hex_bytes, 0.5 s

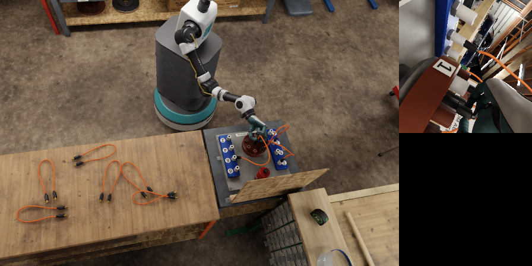R 446 1392 665, -15 18 -97, 99 0 -15, 6, tips 18 32 105, 18 63 107, 6 43 71, -10 40 63, -21 39 56. Base. Camera 2387, 9 89 45, 100 -10 0

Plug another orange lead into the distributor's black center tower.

80080F81C800800800F107FF80C7F3800800800800800800800800800800800800800800800
